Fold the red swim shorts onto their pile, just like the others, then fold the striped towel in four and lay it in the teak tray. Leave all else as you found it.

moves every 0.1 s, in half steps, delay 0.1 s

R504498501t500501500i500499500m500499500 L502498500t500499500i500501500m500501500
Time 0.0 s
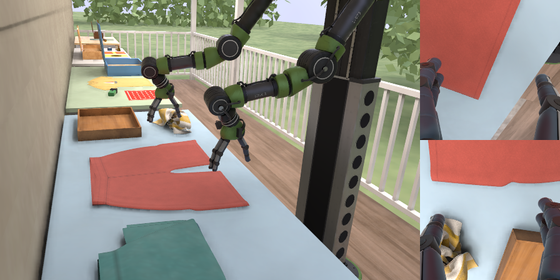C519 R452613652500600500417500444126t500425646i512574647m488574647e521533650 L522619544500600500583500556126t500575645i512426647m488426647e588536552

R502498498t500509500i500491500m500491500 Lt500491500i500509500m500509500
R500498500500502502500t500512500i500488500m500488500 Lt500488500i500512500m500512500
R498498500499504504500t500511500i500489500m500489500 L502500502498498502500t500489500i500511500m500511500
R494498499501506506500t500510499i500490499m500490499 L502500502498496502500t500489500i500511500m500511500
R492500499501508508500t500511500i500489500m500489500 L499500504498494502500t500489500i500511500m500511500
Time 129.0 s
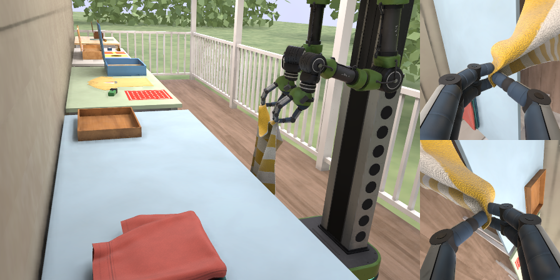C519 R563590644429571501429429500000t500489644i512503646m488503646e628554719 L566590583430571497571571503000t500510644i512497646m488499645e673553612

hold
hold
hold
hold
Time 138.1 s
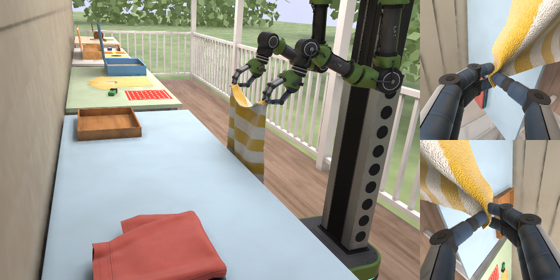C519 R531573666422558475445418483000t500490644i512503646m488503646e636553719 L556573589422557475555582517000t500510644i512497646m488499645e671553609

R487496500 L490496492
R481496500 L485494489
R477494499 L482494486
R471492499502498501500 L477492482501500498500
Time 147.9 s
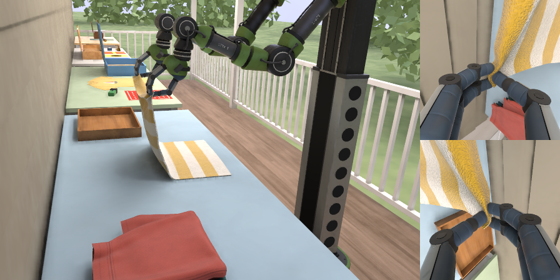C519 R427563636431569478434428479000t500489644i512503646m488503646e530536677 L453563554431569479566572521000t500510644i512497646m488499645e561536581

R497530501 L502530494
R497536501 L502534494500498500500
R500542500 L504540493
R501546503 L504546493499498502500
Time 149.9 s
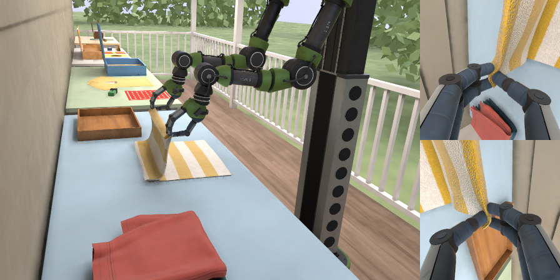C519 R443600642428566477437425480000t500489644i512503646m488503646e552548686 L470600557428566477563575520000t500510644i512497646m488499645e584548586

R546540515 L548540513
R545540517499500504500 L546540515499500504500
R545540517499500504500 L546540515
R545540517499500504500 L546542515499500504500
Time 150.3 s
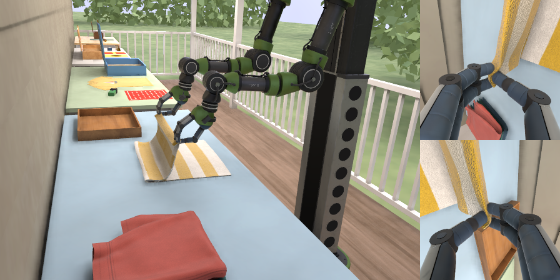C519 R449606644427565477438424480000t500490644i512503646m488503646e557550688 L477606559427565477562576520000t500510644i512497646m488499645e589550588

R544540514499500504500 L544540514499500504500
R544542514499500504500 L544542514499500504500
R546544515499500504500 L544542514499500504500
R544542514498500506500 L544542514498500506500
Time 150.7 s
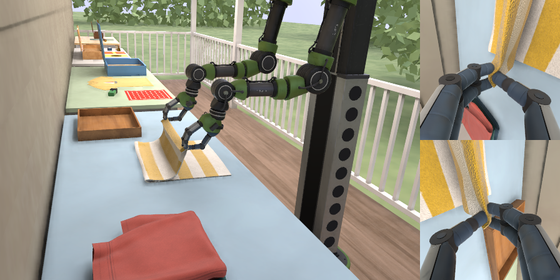C519 R457613647426563477440422481000t500490644i512503646m488503646e566552692 L484613561426563476560578519000t500510644i512497646m488499645e598552590

R546542515 L546542515
R544542514499498504500 L546542513499500504500
R546542515499498504500 L546542513499500504500
R546542515499500504500 L546542513499500504500
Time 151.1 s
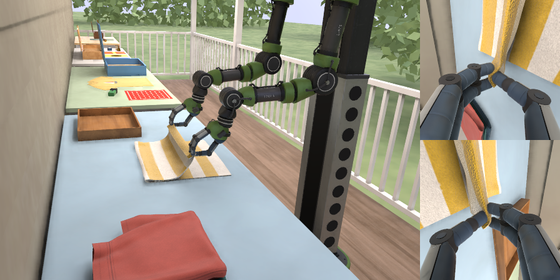C519 R463619649425561476441421482000t500490644i512503646m488503646e571553694 L490619563425561476559579518000t500510644i512497646m488499645e604553591

R546540515498500506500 L546540515498500506500
R548538515 L546538515
R548536515498500506500 L548538515498500506500
R548536515 L548536515
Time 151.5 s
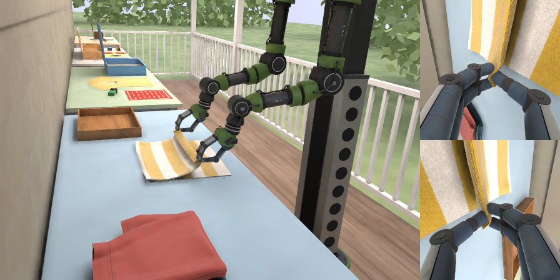C519 R470626651423559476443420482000t500490644i512503646m488503646e577554697 L497626565423559476557580518000t500510644i512497646m488499645e610554593

R548534515 L548534515
R544530514 L544530514
R542528513499500502500 L542528513499498502500
R538524512 L540524513
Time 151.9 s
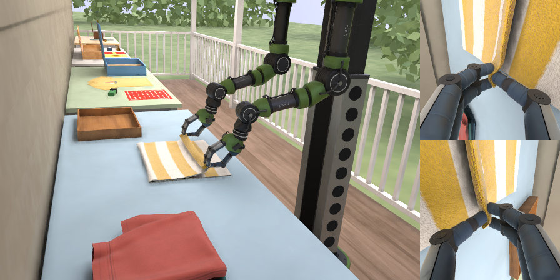C519 R477631653423558475444419483000t500490644i512503646m488503646e582554699 L504631567423558475556581517000t500510644i512497646m488499645e616554594

R536520512 L536520512499500502500
R532514510499498502500 L533514508
R529510509 L529510507
R525508508 L525510506
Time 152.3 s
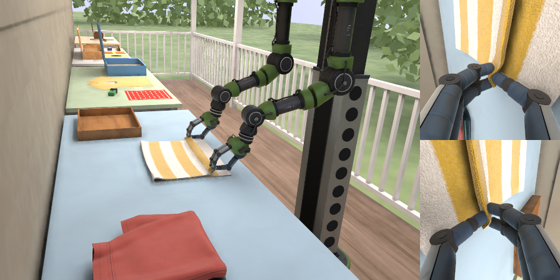C519 R482634655422557475445418483000t500490644i512503646m488503646e586554701 L509634569422557475555582517000t500510644i512497646m488499645e620554595

R521508507 L521508507
R515504505 L515504505
R513504506 L513502504
hold
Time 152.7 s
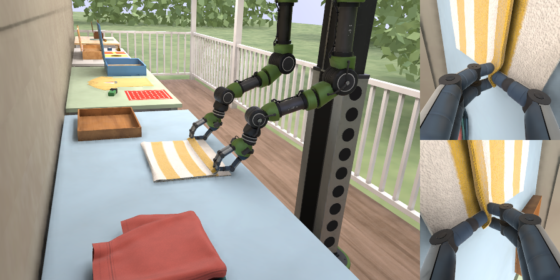C519 R485636656422557475445418483000t500490644i512503646m488503646e589554702 L512636570422557475555582517000t500510644i512497646m488499645e623554595

L506500502
hold
R502498501
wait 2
R502496501502502501500t500527484i500480488m500480488 L504498501t500474484i500520488m500518489
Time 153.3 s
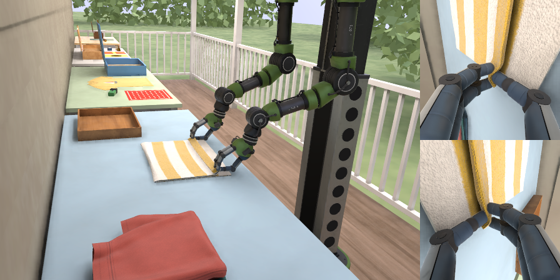C519 R486636656422557475445418483000t500490644i512503646m488503646e589553703 L513636570422557475555582517000t500510644i512497646m488499645e624553595

R504494501t500508494i500499496m500499496 L506496502t500493495i500500497m500498498
R506494502t500484501i500522501m500523501 L508494502t500516501i500477501m500480502
R508492502t500475501i500526500m500527501 L508490502501500503500t500525502i500470501m500473502
R508490502t500472502i500531500m500530501 L506488502t500528503i500469501m500467501
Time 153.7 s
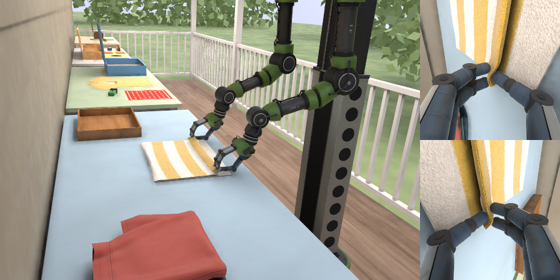C519 R486635656422557476445418483012t500484644i512513646m488513646e590553703 L513635571422558475555582517011t500516643i512487646m488489645e624553595

R506490502t500485501i500517500m500517500 L506488502t500515501i500483500m500479500
R506492502i500507500m500507500 L506492502t500508501i500494500m500490500
R506494502t500495501 L506494502t500505500m500499500
R506492502 L506494502t500505500i500501500
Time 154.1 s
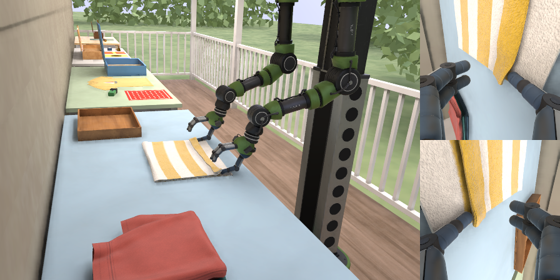C519 R486634656422557476445418483052t500466645i512535646m488535646e591553704 L514634571421557475554582518052t500534645i512465647m488465646e626553596

R508490502 L508492502
R510492503t500496500 L510492503
R510492503 L510492503
R510490503t500498500 L510490503t500502501
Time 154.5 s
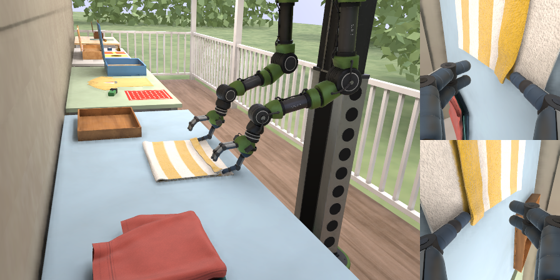C519 R487633657422557476445418483055t500463646i512535646m488535647e592553704 L515633571422557476554582518055t500537645i512465647m488465646e627553596

R510490503t500499500 L510490503t500501501
R512490502t500502500 L511490504t500499500
R514492502t500503500 L513492504t500497500
R517492505 L517492505
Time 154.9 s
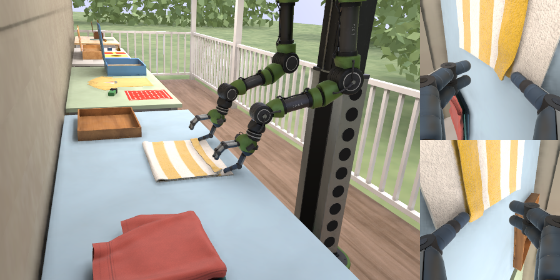C519 R489631657422557476445418483055t500462646i512535646m488535647e593553705 L516631571422557476554582518056t500538646i512465647m488465646e629553596

R521492507 L521492507t500498500
R525492508 L525492508
R527490509 L527490509
R529490509 L529490509
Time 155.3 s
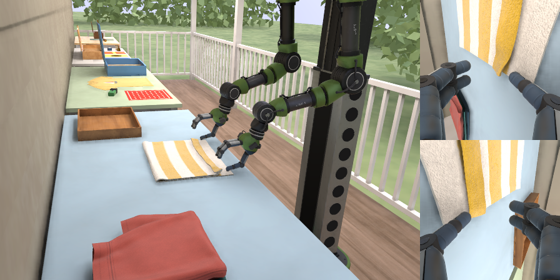C519 R492630658422557476445418483053t500464646i512535646m488535647e596552707 L519630572422557476554582518053t500536646i512465647m488465646e632552597

R530490510 L530490510
R530486510 L530488510
R530486510 L530486510
R529482509 L529482509
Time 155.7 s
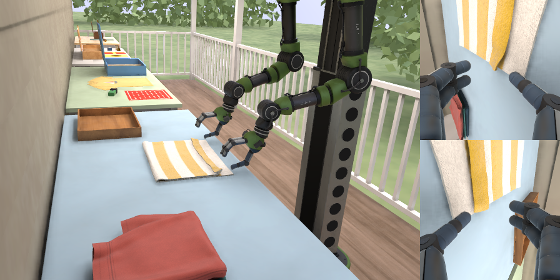C519 R496629659422557476445418483053t500464646i512535646m488535647e600551709 L524629574422557475554582518053t500536646i512465647m488465646e636551597

R525480508 L527480509
R521476507 L521476507
R518474504 L517474505
R512472502 L511472504
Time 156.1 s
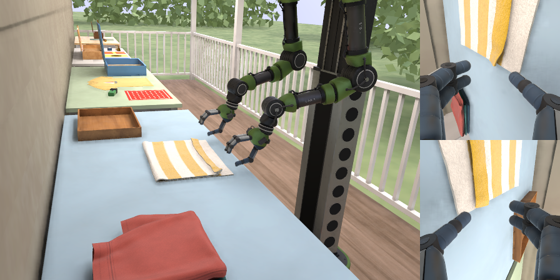C519 R500625661422557476445418483053t500464646i512535646m488535647e604550712 L528625575422557476554582518053t500536646i512465647m488465646e642550598

R508474502 L508474502
L504482501
R502490501
R502496501
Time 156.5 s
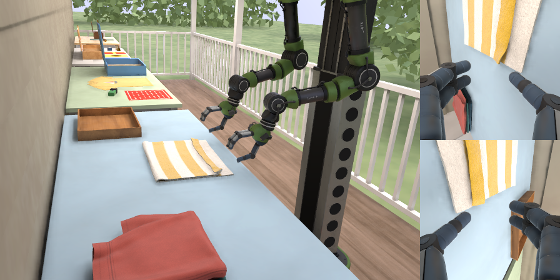C519 R501622661422557476445418483053t500464646i512535646m488535647e606550713 L528622575421557476554582518053t500536646i512465647m488465646e644549598

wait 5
R500500500
L500500500
hold
R500500500
hold
hold
R500498500501502498500t500492500i500509500m500508500 L500498500499500497500t500508500i500492500m500492500
R498498499501504498500t500483500i500517500m500517500 L498498499499504496500t500517500i500483500m500483500
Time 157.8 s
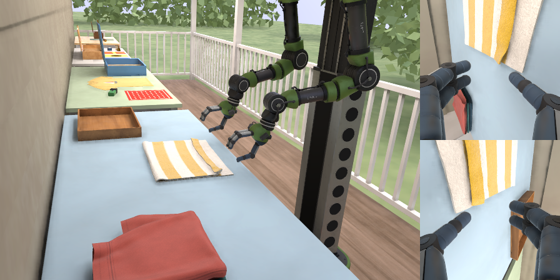C519 R501622661422557476445418483056t500463646i512536646m488536647e606550713 L528622575422557475554582518056t500537646i512464647m488464647e644549598

R495496496499508496500t500478500i500522500m500522500 L494496500500506494500t500522500i500478500m500478500
R494496494501512492500 L492494499501510492500
R490494491499516489500 L487494500499516489500
R489492488500518485500 L485492500500520485500
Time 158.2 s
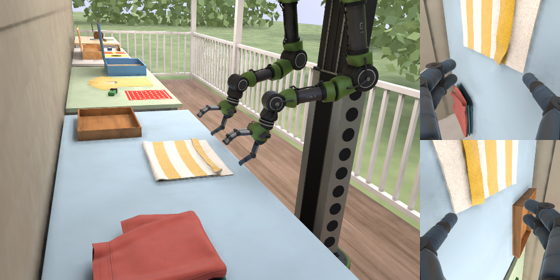C519 R500621660422560479442420485096t500443646i512556647m488556647e604550713 L527621575423560478558580515096t500557646i512444647m488444647e642550598

R486492485499522483500 L481492500499524483500
R485490482500526479500 L479490502500526479500m500499500
R481490481499530477500 L474490502501530477500
R479490481500534475500 L472490502500534475500
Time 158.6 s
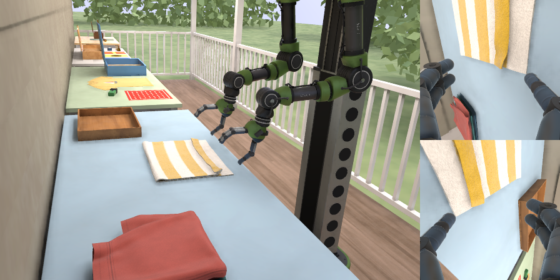C519 R498620658427568490432427494099t500441646i512558646m488558647e597552709 L524620576427568489568573506099t500559646i512443647m488442647e635552598

R480492479500534475500 L472492502500534475500
R480494479500536475500 L472492502500534473500
R480494479500534475500 L472494503500534473500
R480494479500536475500 L472494503500536473500
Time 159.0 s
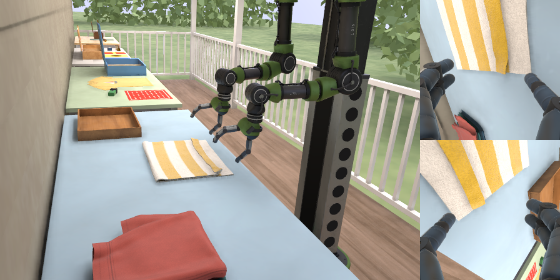C519 R495620655435576502424435506099t500441646i512558646m488558647e590553704 L520620576436576501576564494099t500559646i512442647m488442647e627553596

R478494478500534473500 L471496505500536473500
R478496478500534475500 L471496505500536475500
R480498479495536475500 L470496507495536475500
R480498477492536479500 L470498507492536479500
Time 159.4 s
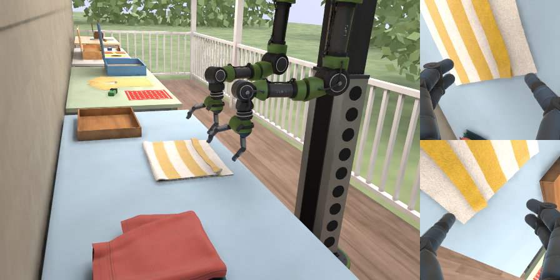C519 R491619652448584513418446521099t500441646i512558646m488558647e579554697 L515619577448585512582553478099t500559646i512442647m488442647e615554594

R480500477488538479500 L470498509488536479500
R480500477487536481500 L468500509487536481500
R479502474485538482500 L467502512487536481500
R479504472485536482500 L467504512487538483500
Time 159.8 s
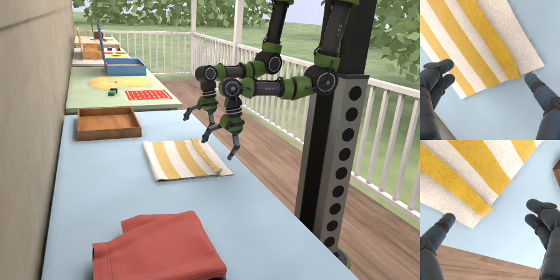C519 R489620648461591517419458541099t500441646i512558646m488558647e570553692 L511620578461591516581542459099t500559646i512442647m488442647e604553592

R478506472485538482500 L466506514487538483500
R479506472485538482500 L466508514485538482500
R481508475485538482500 L466508514485536482500
R481508475485536482500 L469508513485536482500
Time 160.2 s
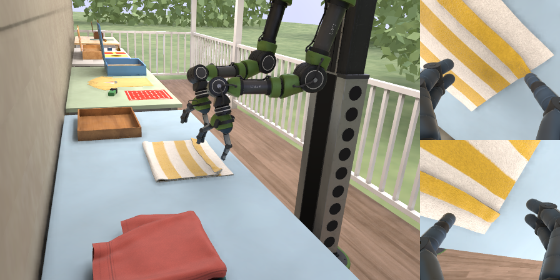C519 R485621643475596516427471562099t500441646i512558646m488558647e561551687 L505621581475596515573529438099t500559646i512442647m488442647e591551591

R481510479485536482500 L471508512487538483500
R483510480487536483500 L474510510487538483500
R486512485487538483500 L476512509487538483500
R485512487487538483500 L481514507487538483500
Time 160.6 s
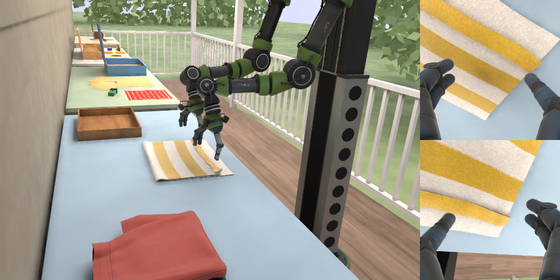C519 R482623640486598513437481576099t500441646i512558646m488558647e556549686 L501623582486598512563519424099t500559646i512442647m488442647e584548592

R488520492484538484500 L484518503486538485500
R487526494483538488500 L485526500485538487500
R489536496484538491500 L488534498484538491500
R490542499485536493500 L492544499485536493500
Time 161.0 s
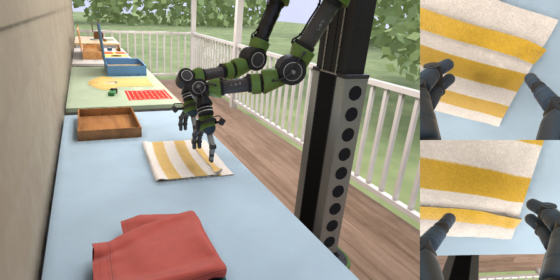C519 R480626638496600506454492588099t500441646i512558646m488558647e551548685 L498626582496600507547508412099t500559646i512442647m488442647e576545594

R494546500489530496500 L494546500489530494500
R497544501490522497500 L498544499490522497500
R502540501 L500538500494512498500
R502534501 L504534501
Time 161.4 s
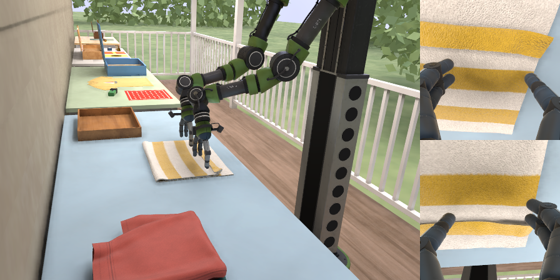C519 R479634638500600500469500595099t500441646i512558646m488558647e548547685 L497634582500600500531500405099t500559646i512442647m488442647e570542596

R504526501 L504524501
R503518499 L504518501
hold
hold
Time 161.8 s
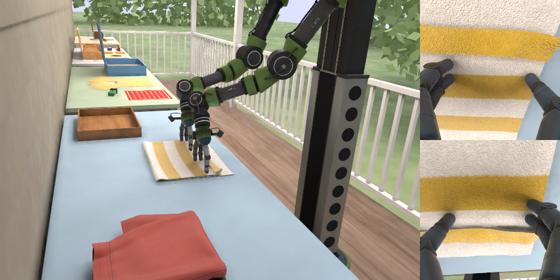C519 R479638638500600500469500595099t500441646i512558646m488558647e547546685 L497638582501600500531500405099t500559646i512442647m488442647e568541596

L503500499
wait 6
L504498499
hold
hold
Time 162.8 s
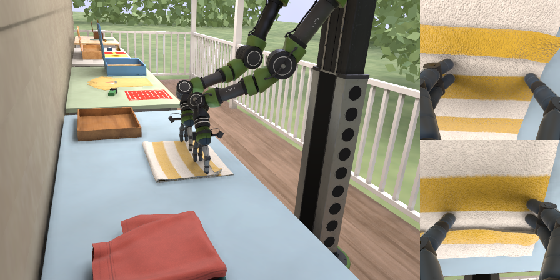C519 R479638638500600500469500595100t500441646i512558646m488558647e547546685 L497638582500600500531500405100t500559646i512442647m488442647e567541596

hold
R504498501 L504498501
R508498502 L506498502
R511498504 L511498504
R517498505 L517498505
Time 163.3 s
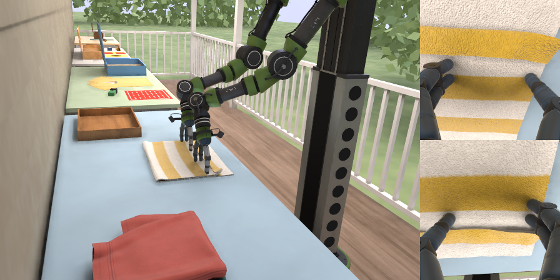C519 R480638638500600500469500595100t500441646i512558646m488558647e548547685 L498638582500600500531500405100t500559646i512442647m488442647e568541596

R523498507500502500500 L523498507
R527498509 L527498509
R531498508 L528498511
R531498508 L532498512500502500500
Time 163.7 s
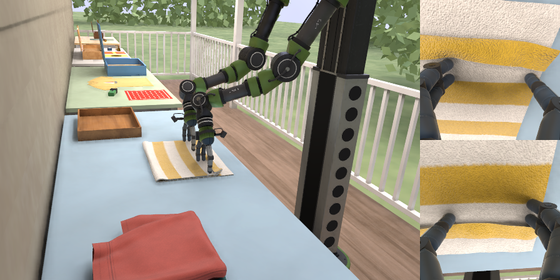C519 R483638639500600500470500595100t500441646i512558646m488558647e551548686 L500638583500600500531500405100t500559646i512442647m488442647e572543596

R535500509 L532498510
R532498510 L532498510
R534498511 L533496508
R532496510 L535496509
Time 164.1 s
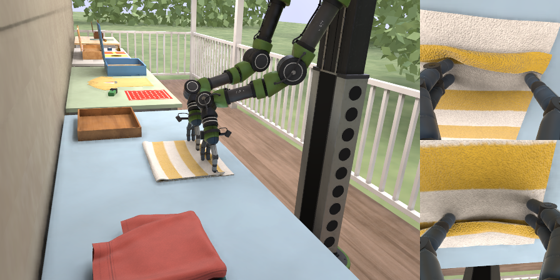C519 R487638641500600500470500595100t500441646i512558646m488558647e556550688 L505638585500600500530500405100t500559646i512442647m488442647e578546596

R535496509 L532496510
R533494508 L532496510
R535498509 L532496510
R532498510 L534498511
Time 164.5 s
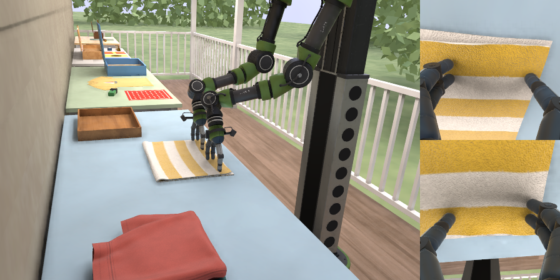C519 R493637642500600500470500595100t500441646i512558646m488558647e563552691 L511637587500600500530500405100t500559646i512442647m488442647e585549596

R532500510 L532500510
R532500510 L532502510
R534502511 L533502508
R533502508 L535504509
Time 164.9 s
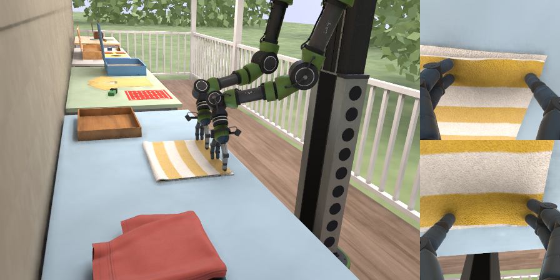C519 R497638644500600500470500595100t500441646i512558646m488558647e567552692 L515638588500600500530500405100t500559646i512442647m488442647e589550596

R533504508 L533502508501500503500
R533502508 L534504511
R532504510 L532502510
R532502510 L534502511500500500500
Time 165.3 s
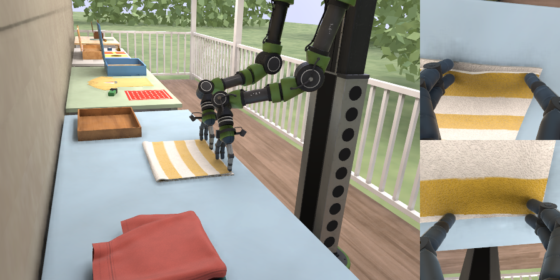C519 R502638645500600500470500595100t500441646i512558646m488558647e571553694 L520638589500600500530500405100t500559646i512442647m488442647e594552596

R532500510 L532500510
R534500511 L532500510
R532496510 L530496510
R532492510 L530492510
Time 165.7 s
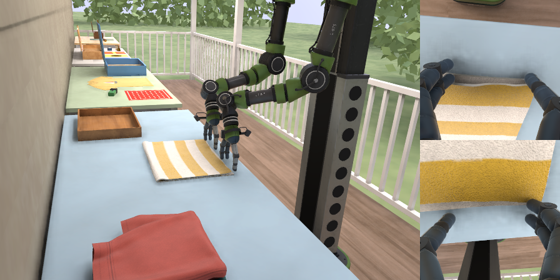C519 R508639647500600500470500595100t500441646i512558646m488558647e577554697 L525638591500600500530500405100t500559646i512442647m488442647e601553596

R525484508 L527484509
R521478507 L521478507
R511472504 L514472502
R506470500 L506470500
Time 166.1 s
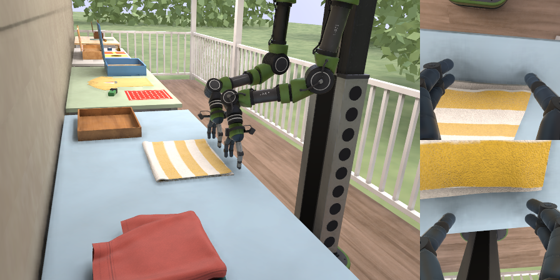C519 R511636648500600500470500595100t500441646i512558646m488558647e581554699 L529636592500600500530500405100t500559646i512442647m488442647e605553595

R503472499 L503472499
R500476500 L501478498
R498482499 L498482499
R500488500
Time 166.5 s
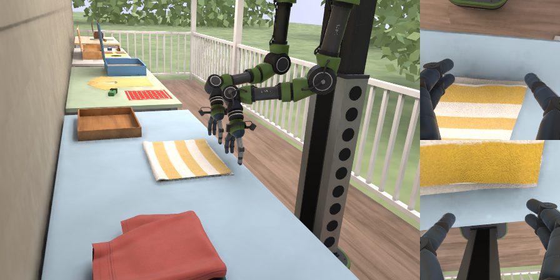C519 R511632648500600500470500595100t500441646i512558646m488558647e582554699 L529632592500600500530500405100t500559646i512442647m488442647e606553595

R500492500 L500492500
hold
hold
hold
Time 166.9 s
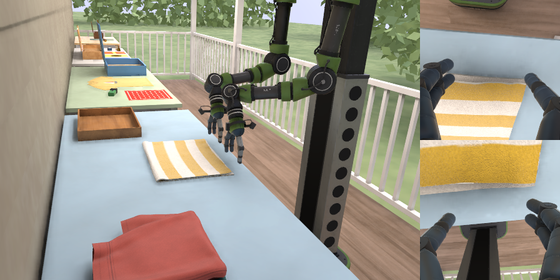C519 R511631648500600500470500595100t500441646i512558646m488558647e582554699 L529631592500600500530500405100t500559646i512442647m488442647e606553595

B501500499
B504504492
B511511478
B520520461
B528527446
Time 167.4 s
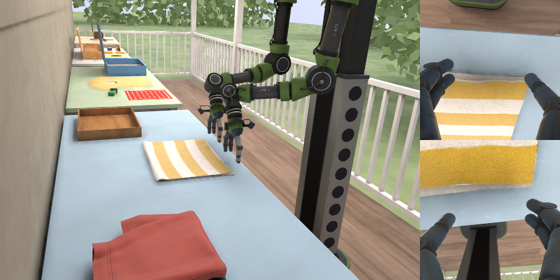C519 R509631650500600499474500597100t500441646i512558646m488558647e582554696 L525631593500600500526500404100t500559646i512442647m488442647e600553591

B534532435
B538534429
B540535427
B538534428
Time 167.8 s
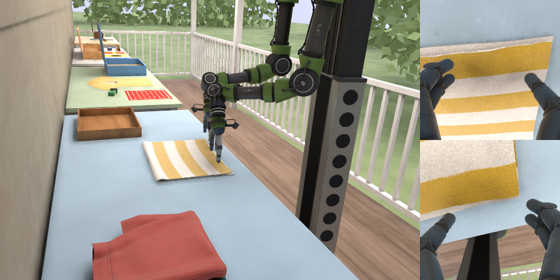C519 R502631652500600500490500599100t500441646i512558646m488558647e581554688 L508631593500600500510500401100t500559646i512442647m488442647e584553581

B535531433
R504498504500500500500 B529527443
B522521457
B514513473
